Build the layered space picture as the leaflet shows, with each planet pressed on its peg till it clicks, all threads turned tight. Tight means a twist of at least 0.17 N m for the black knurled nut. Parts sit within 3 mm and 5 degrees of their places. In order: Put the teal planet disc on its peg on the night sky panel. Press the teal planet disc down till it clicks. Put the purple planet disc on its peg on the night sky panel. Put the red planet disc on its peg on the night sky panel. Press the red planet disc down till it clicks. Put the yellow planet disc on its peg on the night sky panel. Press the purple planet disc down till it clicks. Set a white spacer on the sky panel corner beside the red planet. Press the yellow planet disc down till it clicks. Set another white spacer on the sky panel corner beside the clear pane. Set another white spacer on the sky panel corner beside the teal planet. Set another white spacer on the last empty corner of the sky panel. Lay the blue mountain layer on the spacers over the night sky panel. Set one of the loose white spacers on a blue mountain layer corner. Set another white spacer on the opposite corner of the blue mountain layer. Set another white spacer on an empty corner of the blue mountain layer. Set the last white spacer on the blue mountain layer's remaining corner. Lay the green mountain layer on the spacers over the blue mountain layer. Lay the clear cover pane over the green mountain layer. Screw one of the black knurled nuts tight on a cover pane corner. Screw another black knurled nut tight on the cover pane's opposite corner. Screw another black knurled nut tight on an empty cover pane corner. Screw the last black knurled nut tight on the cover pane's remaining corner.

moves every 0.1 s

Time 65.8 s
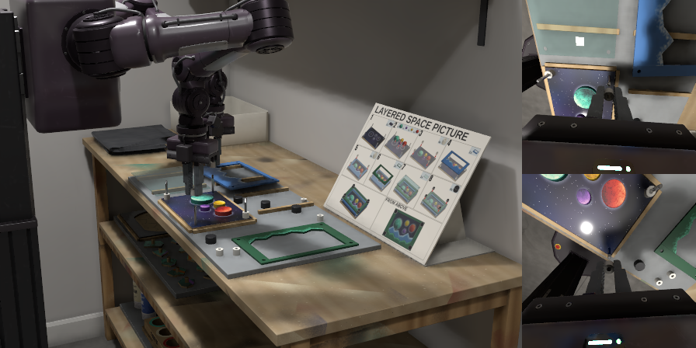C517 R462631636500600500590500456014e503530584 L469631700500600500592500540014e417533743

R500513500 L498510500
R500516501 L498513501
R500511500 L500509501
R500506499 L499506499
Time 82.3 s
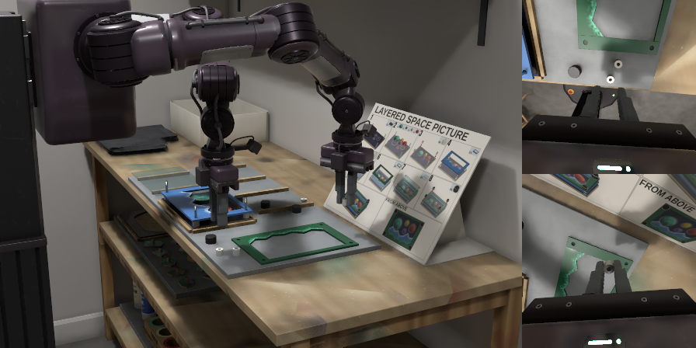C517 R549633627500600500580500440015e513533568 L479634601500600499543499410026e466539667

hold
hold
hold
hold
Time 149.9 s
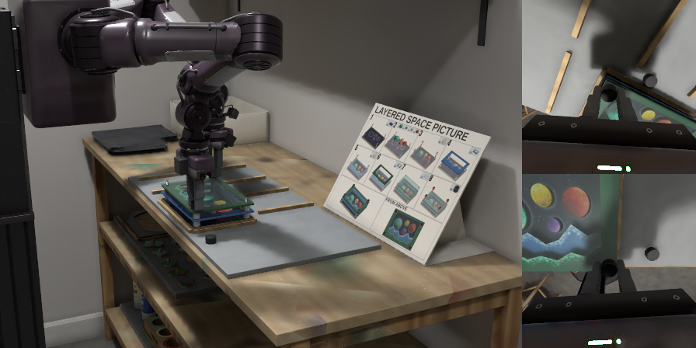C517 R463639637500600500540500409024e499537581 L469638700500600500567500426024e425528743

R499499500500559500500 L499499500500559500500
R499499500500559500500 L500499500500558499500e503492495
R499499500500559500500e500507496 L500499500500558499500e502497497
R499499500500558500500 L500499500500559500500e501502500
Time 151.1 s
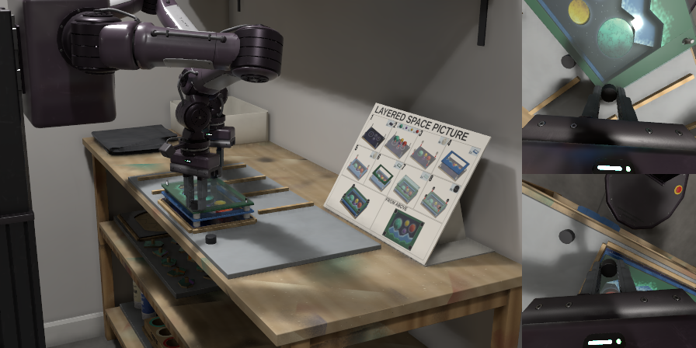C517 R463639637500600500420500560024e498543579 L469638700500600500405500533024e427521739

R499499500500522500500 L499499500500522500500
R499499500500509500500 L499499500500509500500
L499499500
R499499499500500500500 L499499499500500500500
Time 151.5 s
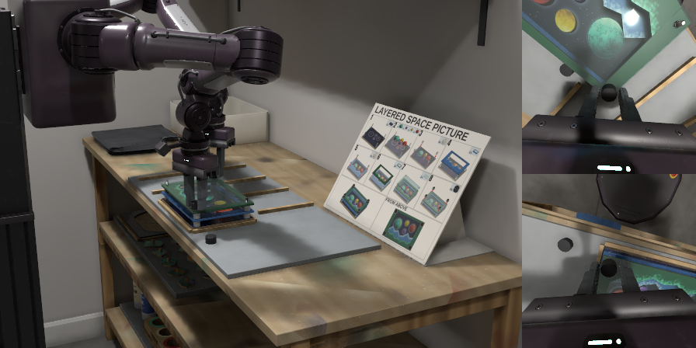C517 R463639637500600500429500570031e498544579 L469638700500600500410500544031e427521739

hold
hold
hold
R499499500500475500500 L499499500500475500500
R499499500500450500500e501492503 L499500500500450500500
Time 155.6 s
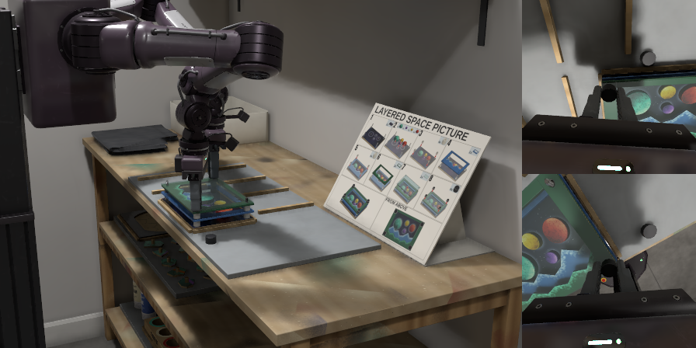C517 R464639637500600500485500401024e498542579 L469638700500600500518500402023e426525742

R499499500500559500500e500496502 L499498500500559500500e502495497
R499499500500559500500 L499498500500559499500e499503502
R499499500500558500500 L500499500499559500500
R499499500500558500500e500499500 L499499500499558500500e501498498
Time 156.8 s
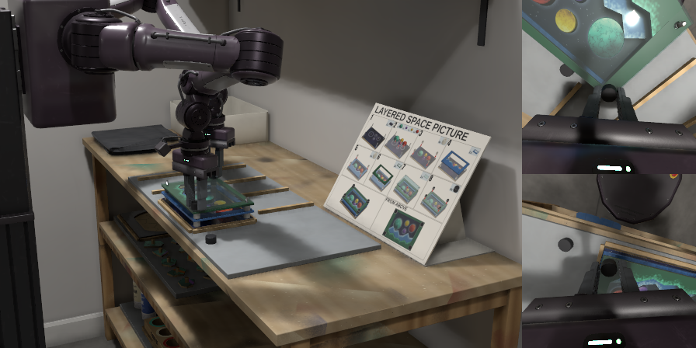C517 R464638637500600500429500570031e498544578 L469638700500600500410500544023e428520739

hold
hold
hold
hold
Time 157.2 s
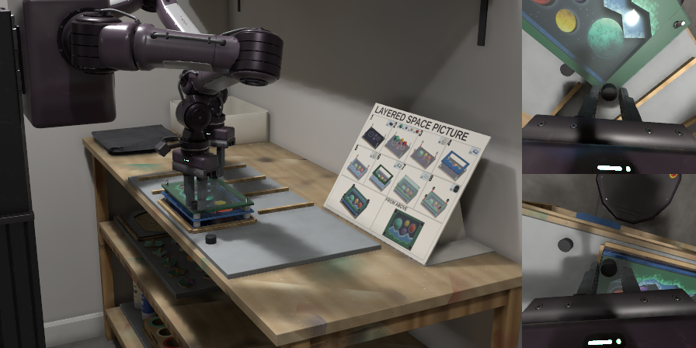C517 R463639637500600500429500570031e498544578 L469638700500600500410500544031e428520739

hold
R499499500500477500500 L499500500500477500500
R499499500500453500500 L499500500500453500500
R499499500500445500500e501492503 L499500499500445500500
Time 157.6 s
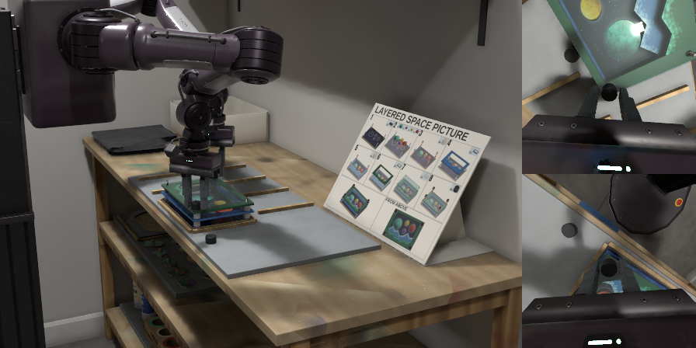C517 R463639637500600500409500541031e498544578 L470638700500600500401500511031e427523741

R499499500500444499500 L499499499500445500500
R499500500500444500500e501489506 L499499500500445500500
R499500499500445500500 L499500500500444500500
R499499500500445500500 L499499500500444499500
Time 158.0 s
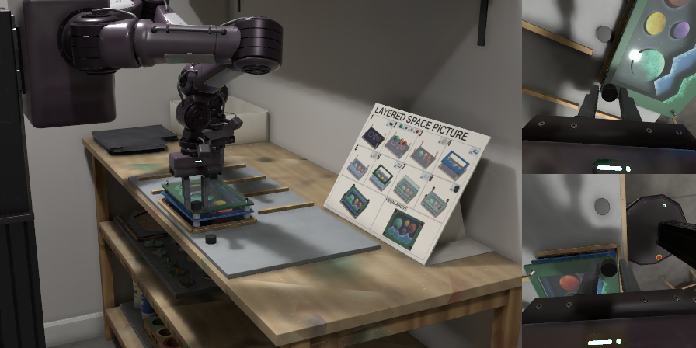C517 R464639637500600500414500450031e498539580 L470638700500600500434500425031e425529744

R499499499500444500500e500490506 L499499499500444500500
R499499500500444500500 L499500499500445500500e499511502
R499499500500444500500 L499500500501445500500
R499499500500445500500 L499499499501445500500
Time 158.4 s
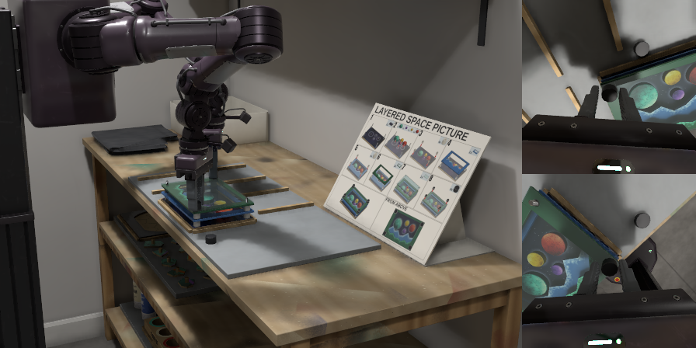C517 R463639637500600499481499402031e498535583 L469638700500600500513500401031e423535746

R499500499500445500500 L499500499500444500500
R499500499501444500500e499489504 L499499500500444500500
R499499499501444500500 L499499500500445500500
R499499500500445500500 L499499499500445500500e500509500
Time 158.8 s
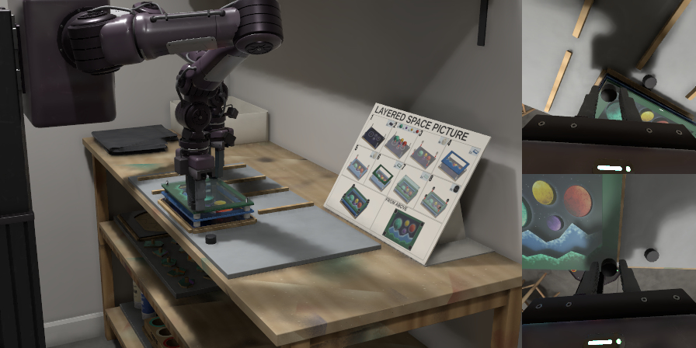C517 R463638637500600500562500421031e498530585 L469638700500600500583500444031e421541748

R499500500500445500500 L499500499500444500500e501505499
R500499499500445500500 L500499500501444500500e500499500
R500499500500445500500e499495504 L499499500501445500500
R499500500500444500500e500501500 L499500499500445500500e501500499
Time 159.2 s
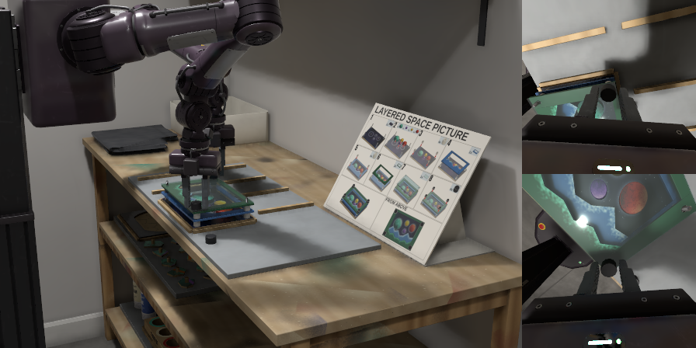C517 R464639637500600500600500494031e498526588 L469638700500600500597500526031e421542748

R498500499500444500500 L499500499500445500500e500498500
R499499499500445500500e500502499 L499498499500445500500e500502499
R500499500500445500500 L498499500500444500500e502498499
R499500499500444500500e500502498 L499499500500444500500
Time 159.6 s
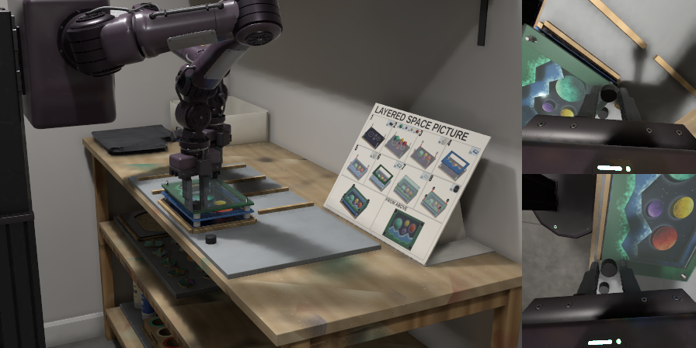C517 R464639637500600500570500571031e498526588 L469638700500600500544500590031e421542748

R499499500500444500500e501503497 L500499499500445500500e500500498
R499499500500445500500 L499500499500445500500e501501499
R499500499500448500469 L499499500500447500469
R499500500500462500500 L499500500500462500500
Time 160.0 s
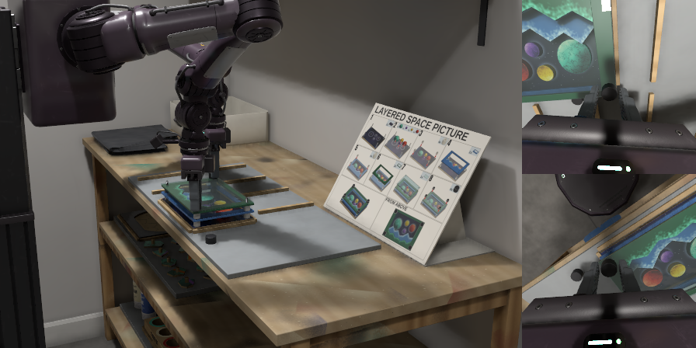C517 R463639637500600500498500600031e497525589 L469638700500600500467500594031e421543748

R499499500500479500500 L499500500500479500500e500502500
R499499500500491500500 L499499499500491500500
hold
R499500500
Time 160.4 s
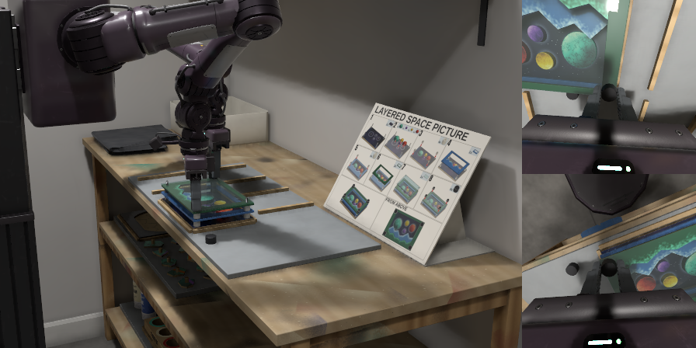C517 R463639637500600500485500599024e497524589 L470638700500600500455500589024e420543748

hold
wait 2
R499500500500525500500 L499499499500523500500
R499500500500549500500 L499499500500547500500
R499500500501557500500 L499499500500555500500e505488497
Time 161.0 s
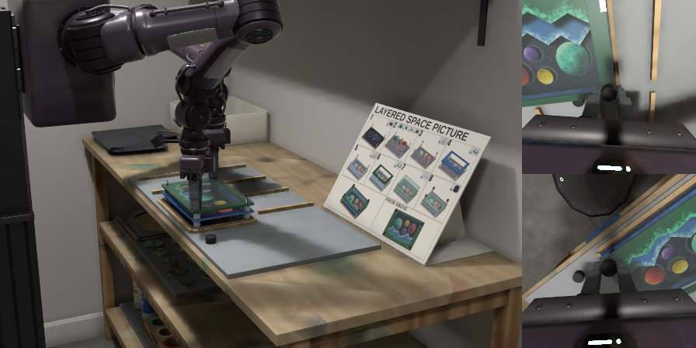C517 R463639637500600500522500598024e498526588 L470638700500600500489500599024e421542748

R499500500500558500500 L499499500500555500500
R499500500500558500500 L499499500500555500500
R499500500500558500500e501510493 L499499500500555500500e505488496
R499500500500558500500 L499499500500555500500
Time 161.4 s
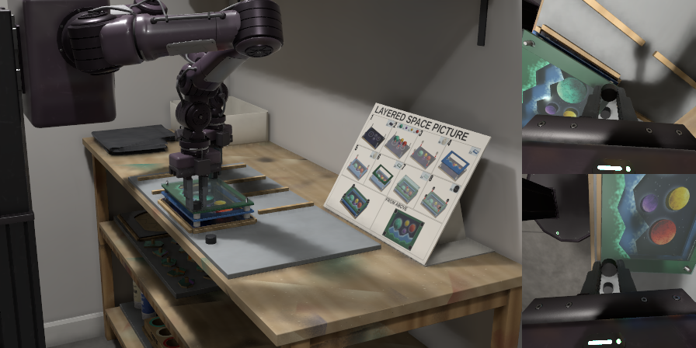C517 R464639637500600500589500545024e498532584 L470638699500600500567500574024e423536746

R499499500500558500500 L499499500500555500500
R499499500500558500500 L499498500500555500500e504487496
R499499499500558499500 L499498500500555500500
R499499499500558499500 L499499500500555500500e505486494
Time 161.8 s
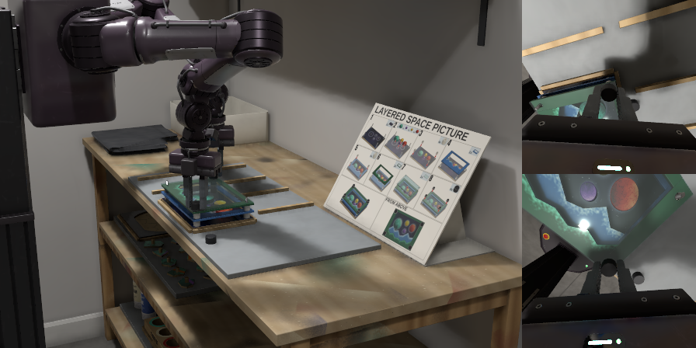C517 R464639637500600500591500459024e499537581 L469638700500600500600500500024e424531745

R499499499500558500500 L499498500500555500500
R499499499500557500500e500507496 L499498500500555500500
R499499499500558500500 L499498500500555500500e505486492
R499499499500558500500 L500498500500555500500
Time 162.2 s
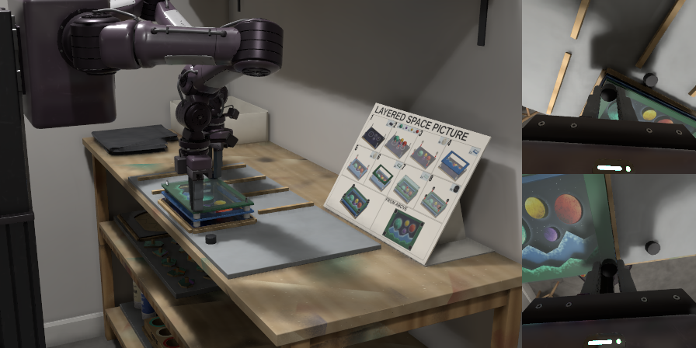C517 R464639637500600500526500403024e498541579 L469638700500600500566500425024e426525742

R499499499500558500500 L500498500500555500500e502495497
R499499500500558500500e500498503 L500498500500555499500e500500500
R499499500500558500500 L500498500500555500500e500502501
R499499500500558500500e499503500 L500498500500555500500
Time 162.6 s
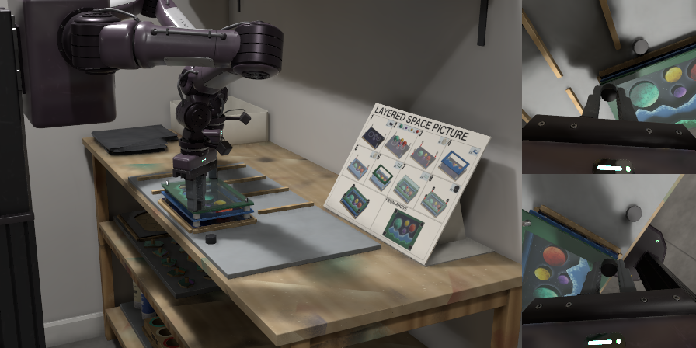C517 R464639637500600500441500419024e498542579 L469638700499600500488500401024e427524741

R499499500500558500500e500497503 L500499500499555499500e500500500
R499499500500557500500e500495503 L500498500499556500500e498504503
R499499500500558500500 L500498500500556500500
R499499500500559500500e500502499 L499498500500555500500e501500499
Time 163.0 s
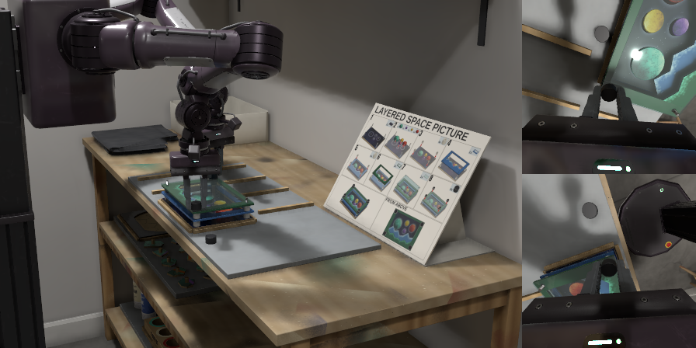C517 R463639637500600500400500494024e498542579 L469638700500600500417500444024e427523740

R499499500500555500500e500495502 L499498499500555500500e501501499
R500499500500534500500 L499498499499556500500e499502502
R500499499500513500500 L499498499499552500500
L499499500500533500500
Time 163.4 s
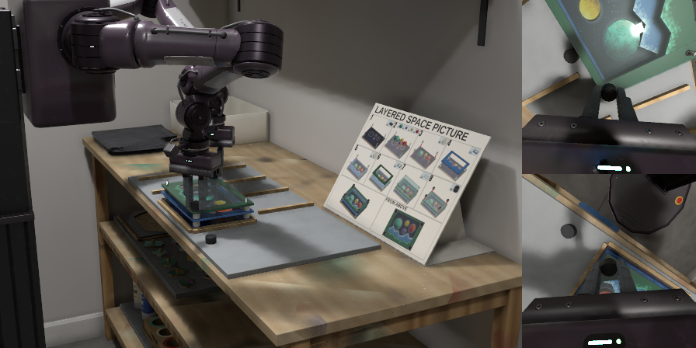C517 R463639637500600500410500544024e498541579 L470638700500600500402500520024e427523741

hold
L499498499500503500500
hold
R499499499500500500510 L499498499500501500510
R499499499500500500509 L499498499500501500509
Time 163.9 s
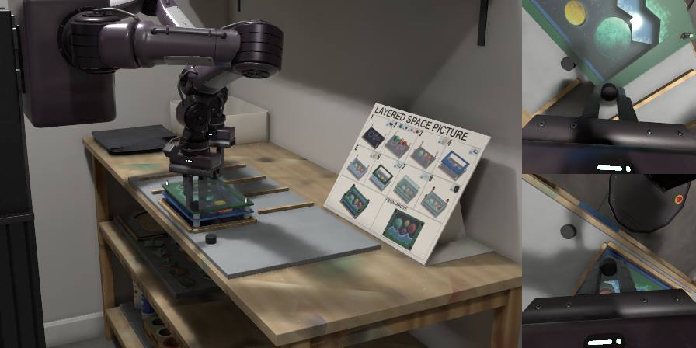C517 R463639637500600500411500545024e498541579 L470638700500600500405500531024e427522740

hold
hold
R499499500
R499494500 L498495500
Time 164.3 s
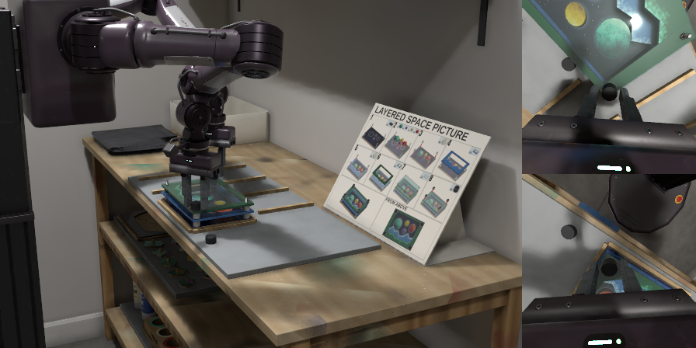C517 R464638637500600500411500545033e498541579 L470638699500600500405500531033e427522740

R499487500 L498489500
R499484499 L499486500
R499484499500498499500 L499486500500498500500
R500490497500490500500 L500491499500490500500
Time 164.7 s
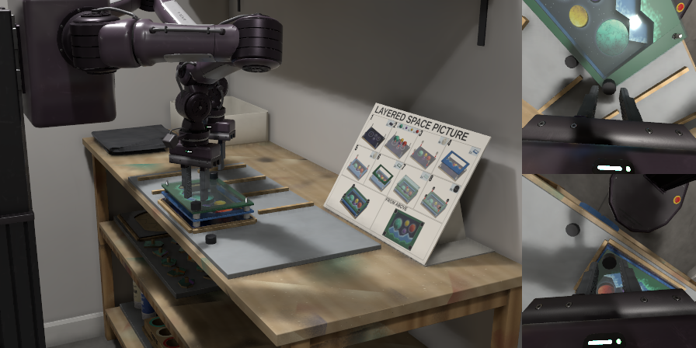C517 R464632637500600500410500544033e498538578 L470632700500600500405500530033e425519741

R502497494500481500500 L502497497500481500500
R505499489500470500500e498492488 L505500496500472500500
R507499485500461500500e497490483 L506500495500464500500
R509500480500458500500e495493476 L508499493501460500500
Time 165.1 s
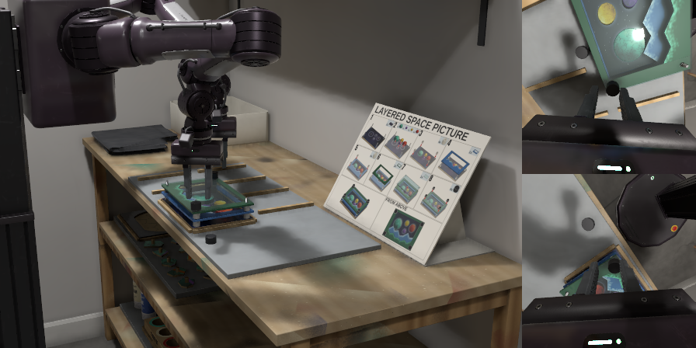C517 R466632633500600500400500502033e497535573 L472632698500600500401500490033e426522741

R511500477500457500500e493494471 L509499491501459500500
R511499476500457500500e491496471 L510499491500459500500
R510499478500457500500e491495473 L511499491500459499500
R508500482500458500500e492496478 L511500491500459500500
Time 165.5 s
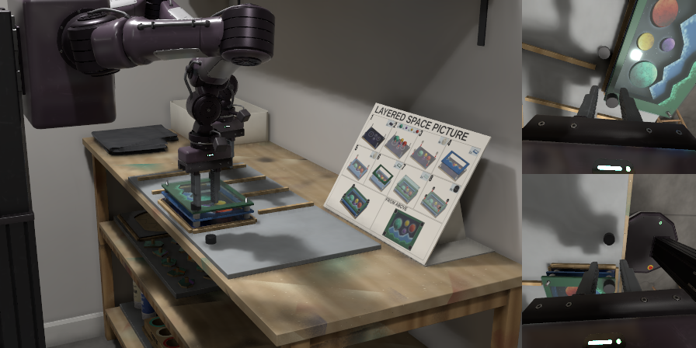C517 R471632622499600500420500440033e494532560 L476632694500600500426500433033e429527739

R506499486500461499500e493496483 L511500491500459500500
R504500490500471499500 L511500491500459500500
R502499495500482500500 L511499492500459499500
R500499498500491500500 L510499492500459499500
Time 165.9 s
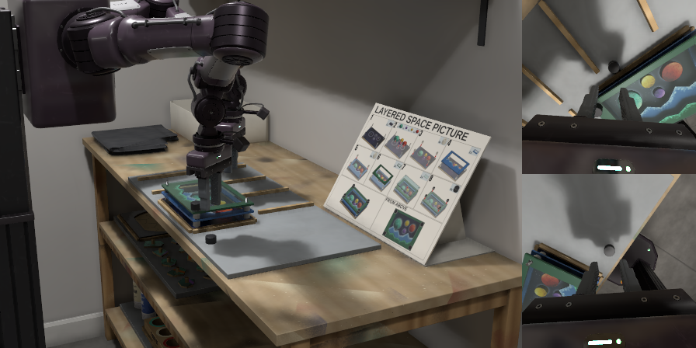C517 R473632618500600500454500411033e491531554 L482632690500600500480500402033e433533737

L508500493500460500500e509505489
L507500494500461500500e508499490
L506498496500463499500e505503493
L503499497500472500500e504505495
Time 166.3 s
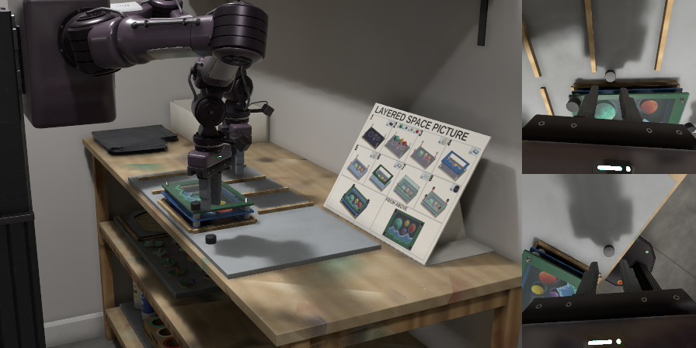C517 R473632618500600500456500410033e491532553 L486632687500600500538500408033e435534733

L501499499500483500500
L500499500500492500500e502498498
hold
hold
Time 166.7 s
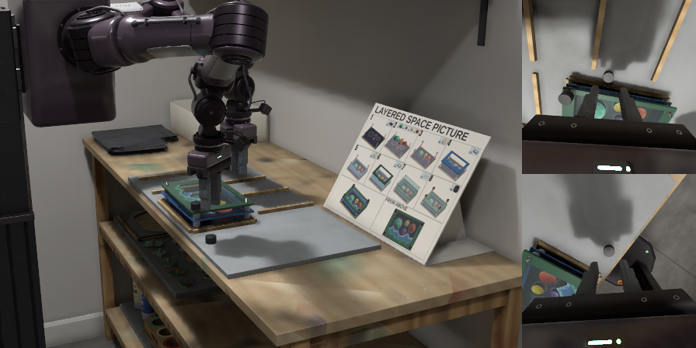C517 R473632618500600500456500410033e491531554 L487632687500600500553500415033e436534733

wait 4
R499499501 L498499501
hold
hold
hold
R498514500 L498514500
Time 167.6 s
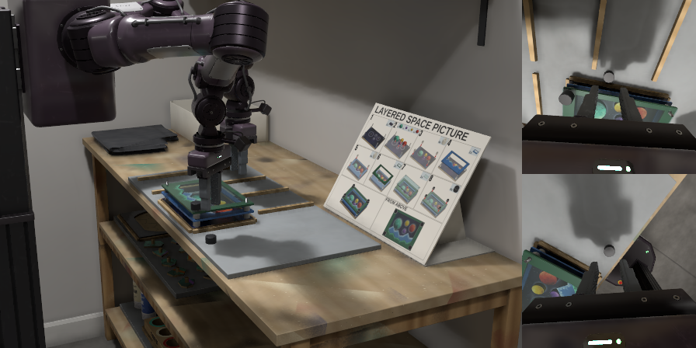C517 R473632618500600500456500410033e491531554 L486632687500600500553500415033e436534733

R498529501 L498529500
R498535501 L498536500
R498535500e503524506 L499535501500500499500
R498528500e501522503 L498527501
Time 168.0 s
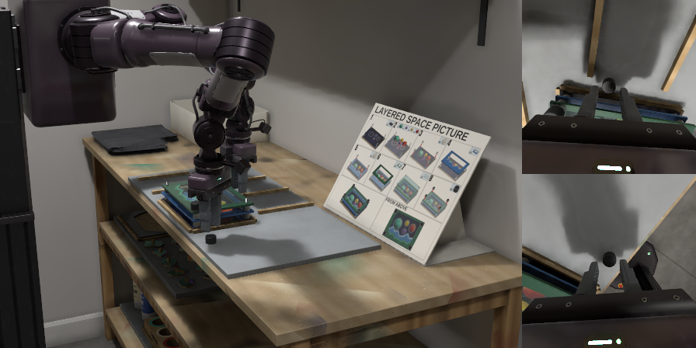C517 R473646618500600500456500410033e493540557 L486646687500600500553500415033e437543731

R498519500500500500467e500516504 L498518500500500499467
R499508500e501505502 L499508499
R499502500e500501503
Re501499501
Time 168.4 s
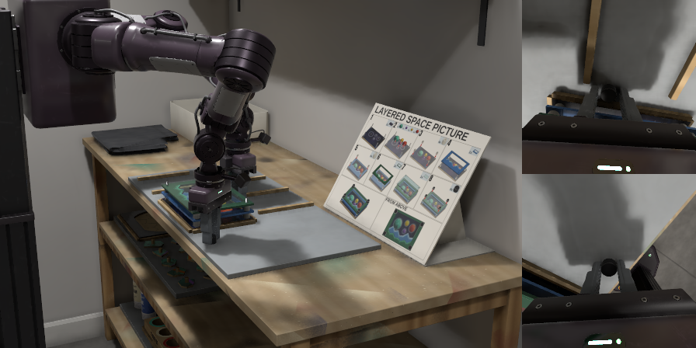C517 R473652618500600500456500410024e493543558 L486651687500600500553500415033e438545730

L498500501
hold
R499498501500499499500 L498499501
R500492502500493499500 L498493501
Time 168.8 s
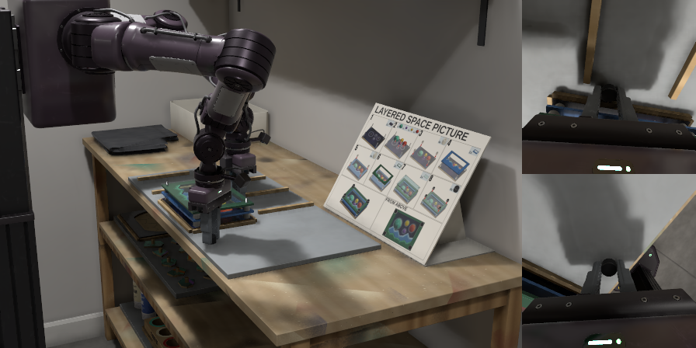C517 R473651618500600500456500410024e493543558 L486651687500600500553500415024e437545730

R500483503500486500500 L498484501500499500500
R502470506500474500500 L498470500500496500500
R504460509500463500500 L496460499500492500500e497478506
R506461512499457500500 L491461500500481501500e495479507
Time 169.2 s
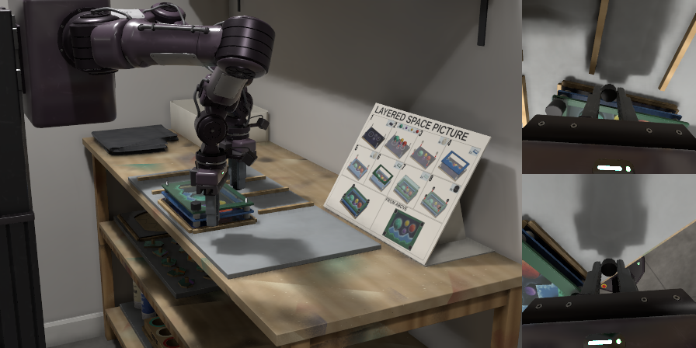C517 R475639620500600501493501400024e493536558 L486639687501600500558500419024e436539733

R508469514499455500500 L487469500500471500500e494481506
R510482517500455500500 L483482501500464500500e492491509
R511492518500455500500 L479492500500459500500e493493507
R511497519500454500500 L474498500500458501500e492497509
